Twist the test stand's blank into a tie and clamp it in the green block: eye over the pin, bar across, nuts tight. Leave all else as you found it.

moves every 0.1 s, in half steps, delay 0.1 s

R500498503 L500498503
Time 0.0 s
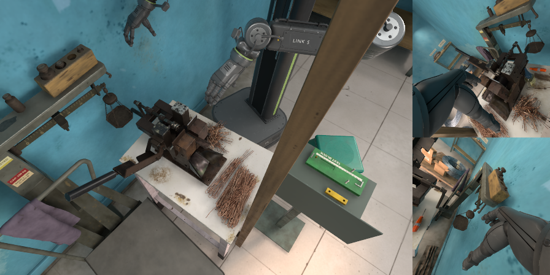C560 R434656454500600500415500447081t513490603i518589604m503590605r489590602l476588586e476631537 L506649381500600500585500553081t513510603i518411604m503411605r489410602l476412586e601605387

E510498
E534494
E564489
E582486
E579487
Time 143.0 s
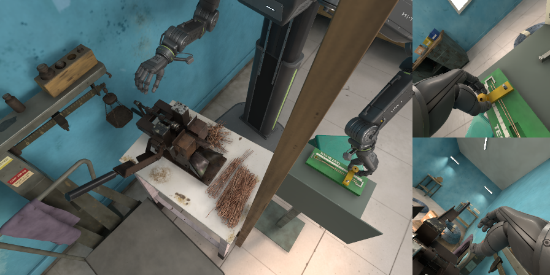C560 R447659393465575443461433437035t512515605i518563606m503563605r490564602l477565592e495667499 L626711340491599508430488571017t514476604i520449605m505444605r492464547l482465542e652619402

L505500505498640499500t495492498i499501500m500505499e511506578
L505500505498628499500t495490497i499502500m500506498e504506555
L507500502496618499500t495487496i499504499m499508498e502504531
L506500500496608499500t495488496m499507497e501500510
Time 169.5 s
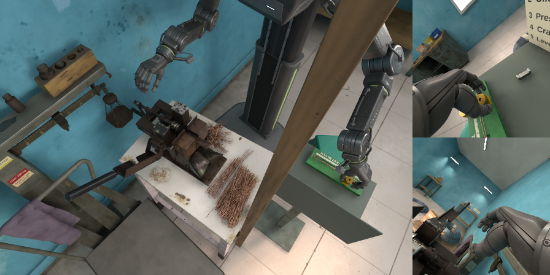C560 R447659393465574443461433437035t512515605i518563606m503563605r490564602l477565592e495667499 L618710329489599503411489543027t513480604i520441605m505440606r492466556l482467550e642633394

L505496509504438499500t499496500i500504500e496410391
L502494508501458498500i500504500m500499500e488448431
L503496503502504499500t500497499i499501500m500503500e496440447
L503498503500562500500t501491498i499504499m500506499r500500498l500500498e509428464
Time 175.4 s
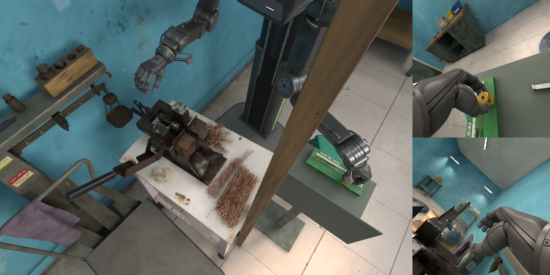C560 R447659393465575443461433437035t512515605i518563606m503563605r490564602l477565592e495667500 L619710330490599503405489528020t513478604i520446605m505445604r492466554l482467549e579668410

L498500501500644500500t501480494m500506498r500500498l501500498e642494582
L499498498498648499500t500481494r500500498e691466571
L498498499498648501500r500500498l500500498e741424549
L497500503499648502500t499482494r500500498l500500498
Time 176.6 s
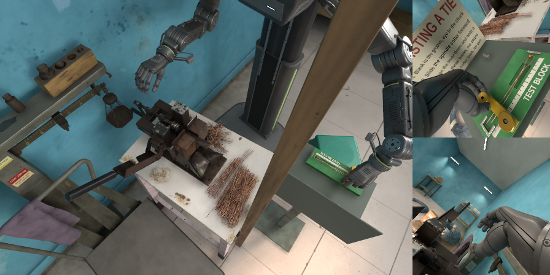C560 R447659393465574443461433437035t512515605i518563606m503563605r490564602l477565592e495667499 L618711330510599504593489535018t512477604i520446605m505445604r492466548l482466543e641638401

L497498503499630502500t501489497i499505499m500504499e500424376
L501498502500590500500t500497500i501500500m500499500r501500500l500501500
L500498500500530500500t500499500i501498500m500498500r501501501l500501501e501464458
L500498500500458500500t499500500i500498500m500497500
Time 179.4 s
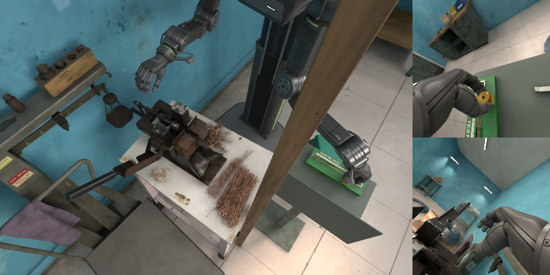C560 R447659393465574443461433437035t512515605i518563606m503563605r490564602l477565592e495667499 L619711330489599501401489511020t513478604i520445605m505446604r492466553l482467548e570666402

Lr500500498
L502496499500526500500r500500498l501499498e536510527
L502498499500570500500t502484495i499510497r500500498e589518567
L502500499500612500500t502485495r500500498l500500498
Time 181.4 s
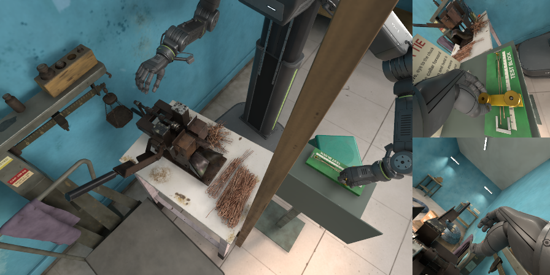C560 R447659393465574443461433437035t512515605i518563606m503563605r490564602l477565592e495667499 L618711330510600498596490474020t513479604i520447604m505447604r491464547l482465543e641629386

L500496500500442500500t500501500i500498500m500497500
L500496500500390500500t500502500i500498500m500497500
L502496501500364500500t500502500i500497500m500497500e541490582
L504496501500354500500t500503500i500495501m500495501r500501503l500501503e539488585
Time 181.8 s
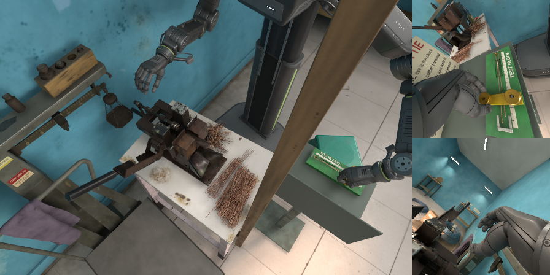C560 R447659393465574443461433437035t512515605i518563606m503563605r490564602l477565592e495667500 L618711330511599502599489504025t513482604i520444605m505444604r491464547l482465543e645627393

L502496499498354501500t500502500i500495501m500495501e522514596
L500496500498354501500r500502506l500502505e495556611
L499494498496354501500i500498500r500500503l500501503e463592616
L501494498496352499500m500499500r500500502l500500502
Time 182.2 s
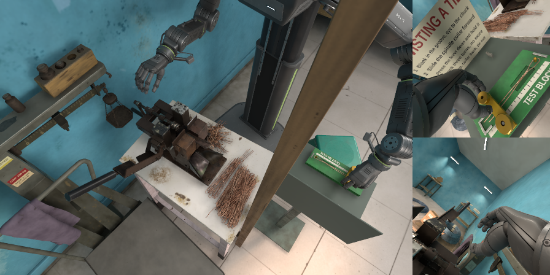C560 R447659393465574443461433437035t512515605i518563606m503563605r490564602l477565592e495667499 L618711331507599510564488576032t513484604i520439606m505439605r491466551l481467547e646633409

L503496497496350499500r500500502l501500501
L505496497497350497500l501500501e386618560
L506498498497350497500l501500501
L504498501499360496500r500500502l500500501
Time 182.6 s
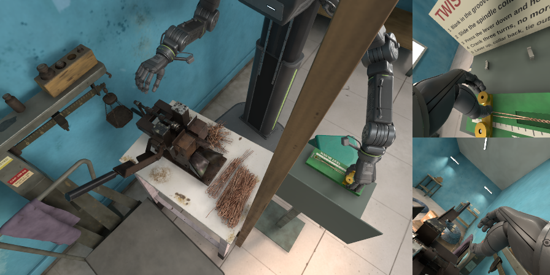C560 R447659393465574443461433437035t512515605i518563606m503563605r490564602l477565592e495667499 L618710330497599512486488598033t513484604i520438605m505438605r491466554l482467548e630652421

L503498503499376496500l500500501
L501498504499394496500
L504494499497402497500t500496500i500504500m500504500e326564462
L504496501498404499500t500495500i500505500m500505500e260556438
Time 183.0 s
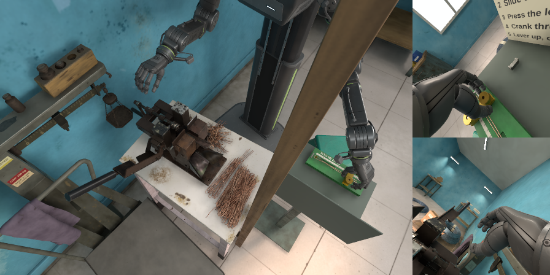C560 R447659393465574443461433437035t512515605i518563606m503563605r490564602l477565592e495667499 L619710330491599507427489567033t513484604i520438605m505438605r491466555l482467549e609664418

L500500506502402499500t500495500i500505500m500505500e236532414
L493506512506412498500t500499500i500505500m500505500e284496407
L491506513506438498500t501494499i500501499m500501499e367482430
L496504507503478497500t502487497i499505498m500505498r500500498l501500499e452492476
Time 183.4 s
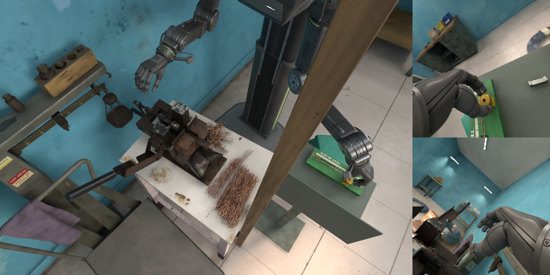C560 R446659393465575443461433437035t512515605i518563606m503563605r490564602l477565592e495667499 L619710330488599501403488521025t512482605i520445605m505444605r491466555l482467549e573667404

L502502506501540498500t502481495i499508498m500508497l501500498e537510538
L503500503499594498500t502482495i499509498m499510497r500500498
L501500504500630500500t501482495r500500498l500500498e618512591
L499500502500644500500m500507497r500500498l500500498
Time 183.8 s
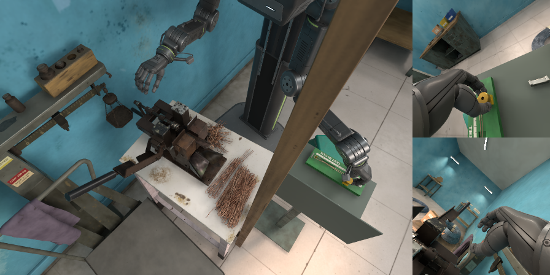C560 R447659393465574443461433437035t512515605i518563606m503563605r490564602l477565592e495667499 L619710330490599505410489543019t514478604i520447605m505446604r491466553l482467548e582669412

L500498500498646501500t499482494r500500498e671476572
L499498498496648501500r500500498l500500498e728438555
L498498501499648502500e745402525
L497500505501648502500t499482494i499506498m500505498r500500498l500499498
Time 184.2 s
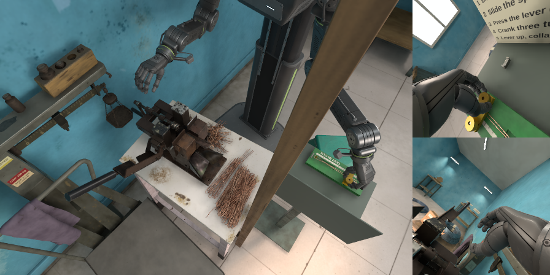C560 R447659393465574443461433437035t512515605i518563606m503563605r490564602l477565592e495667499 L619710330498599510472490596019t514479604i520448605m505447604r492466551l482467545e615661422

L497500505501646504500
L499500504501646504500r500499498l500499498e615404436
L499500502499646502500
L499498502499646502500
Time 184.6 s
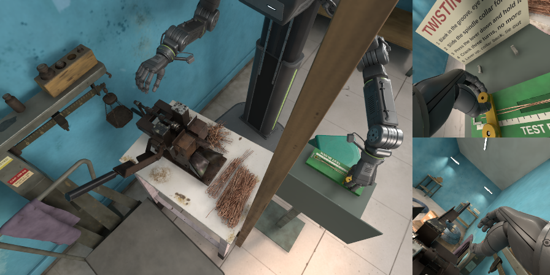C560 R447659393465574443461433437035t512515605i518563606m503563605r490564602l477565592e495667499 L618711330506599510553488584019t513477604i520446605m505445604r492466549l482466543e638645414

L499498502499646502500t499483495m500508498r500499499
L499498502499648502500e507454386
L497498503499648502500e506430370
L499498502499634502500t500488497i499504499m500505499e504416370
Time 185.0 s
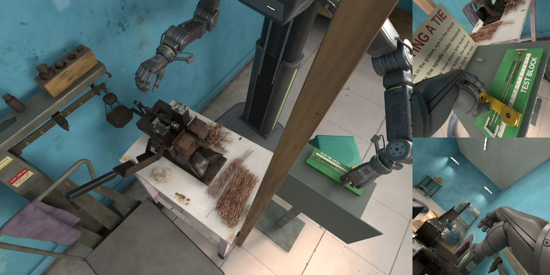C560 R447659393465574443461433437035t512515605i518563606m503563605r490564602l477565592e495667499 L618711330511599502598489517019t513478604i520447604m506446604r492465548l482465543e641636396

L500498500501592502500t500496499i500501500m500500499e498434401
L502498499500550500500t500499499i500498500m500498500
Lt499500499i500498500m500497500
Lt499501500i500497500m500497501
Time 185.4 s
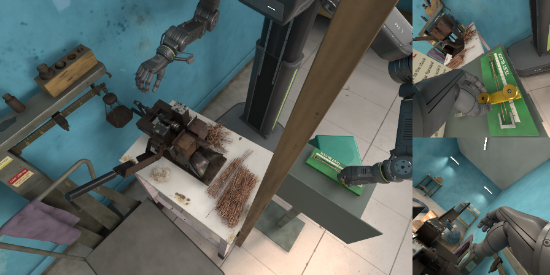C560 R447659393465574443461433437035t512515605i518563606m503563605r490564602l477565592e495667499 L618711330510599497594490467022t514479604i520446605m506445604r492464548l482465543e641628384

Lt499502500i500497500m500497500
Lt499504500i500494500m500495500r500500501l500500501
Lm500496500r500500503l501502502
L499498502500498500500i500496501m500497501r500501503l501501504
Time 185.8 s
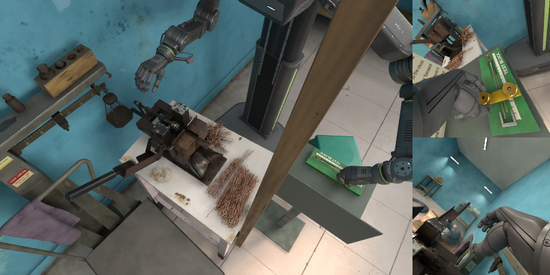C560 R447659393465574443461433437035t512515605i518563606m503563605r490564602l477565592e495667499 L618711330510599496593490466029t513482604i520441605m506440604r492465548l482466543e641628384

L499498502500466500500t500501501r500503504l500501503e512496515
L501496502500422500500r500502503
L501496502500382500500m500499500r500501503l500500501
L502494501500362500500l500500501e543488582
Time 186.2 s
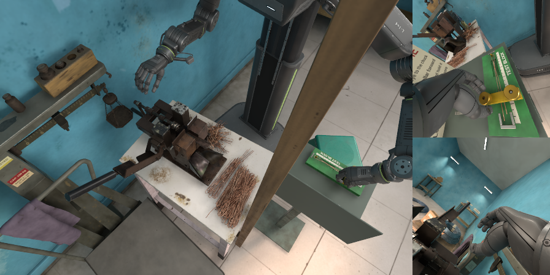C560 R447659393465575443461433437035t512515605i518563606m503563605r490564602l477565592e495667499 L618711330511599499599489489033t513484605i520438606m506438605r492467553l482467547e644627390

L502494501500354500500e535492586
L502496499498354501500r500500501l500500501e516522597
L502496499498354501500r500500501l501500501e493554605
L501496498496354501500r500499501l501500502
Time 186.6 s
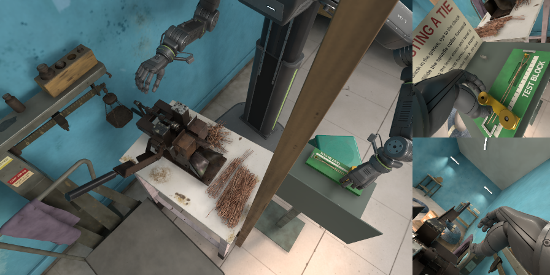C560 R447659393465574443461433437035t512515605i518563606m503563605r490564602l477565592e495667499 L619711330509599509575488565034t513484605i520438606m506438605r492467554l482467548e648629405

L501496498496352501500e432610601
L501496498496352499500
L504498499498350499500l500500501
L504498501499350496500
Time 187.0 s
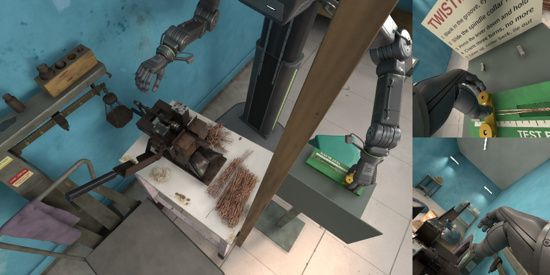C560 R447659393465574443461433437035t512515605i518563606m503563605r490564602l477565592e495667499 L619710330499599512503488599034t513484605i520438606m506438605r492466555l482467549e635648419

L502500501499366496500
L501500502499390496500
L501500504499412498500
L502496501499422498500t500498500i500502500m500501500e387548472
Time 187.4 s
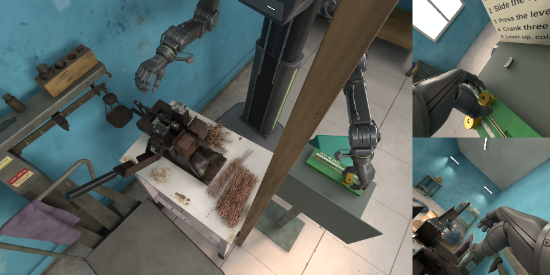C560 R447659393465575443461433437035t512515605i518563606m503563605r490564602l477565592e495667499 L619711330492599508436489576034t513484605i520438606m506438605r492466555l482467550e615661419

L504496499499416498500t500494500i500506500m500505500e298556451
L501498504499406498500t500494500e242542420
L494504510504402499500t500498500i500506500m500505500e250510402
L489506513506426498500t501495499i500502500e331486417
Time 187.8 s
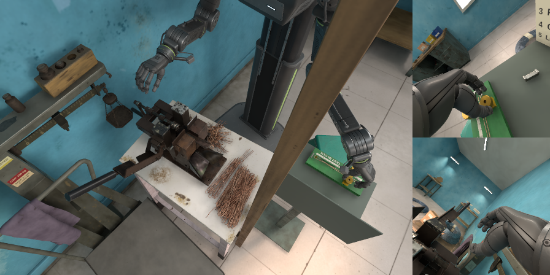C560 R447659393465574443461433437035t512515605i518563606m503563605r490564602l477565592e495667499 L620710329489599501407489536030t511485605i520443606m506442605r492466555l482467550e581668409

L492506508506464498500t502491498i499503499m500502499e422486457
L499502504503530497500t502484496i499506498m499505498r500500498l500500498e523506525
L501502504502586499500t502480494i498510497m499508497
L501500502500626500500t502481494m499508497r500500497l501500498e615514589
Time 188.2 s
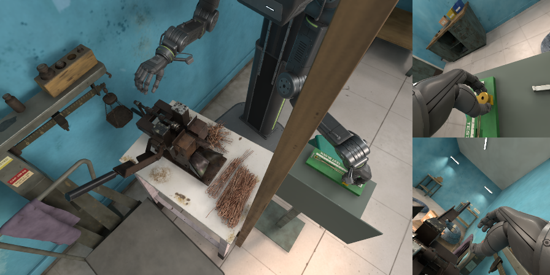C560 R447659393465575443461433437035t512515605i518563606m503563605r490564602l477565592e495667500 L619711330490599502403489524020t513478604i520446605m505445604r492466554l482467549e577668408

L499500502500642500500t500481494m500506498l501500498
L500498500498646501500r500500498e661482575
L499496498498648501500i499509497r500500498l500500498e716446558
L498498501499648502500t498481494r500500498l500500498e746408529
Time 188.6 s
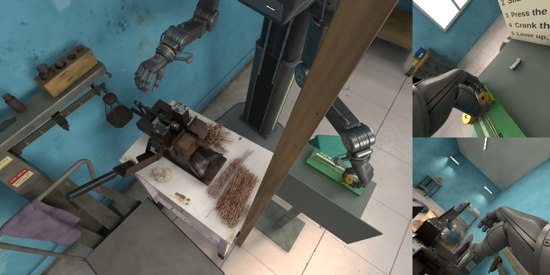C560 R447659393465574443461433437035t512515605i518563606m503563605r490564602l477565592e495667499 L619711330495599509449489585019t514478604i519447605m505446604r492466552l483467547e602666421

L499500502501648502500
L499500504501648504500t498482495i499506498m500503499r500500498l500500498
L499500504501646504500t498484495r500500498e626398437
L499500502501646502500l500499498
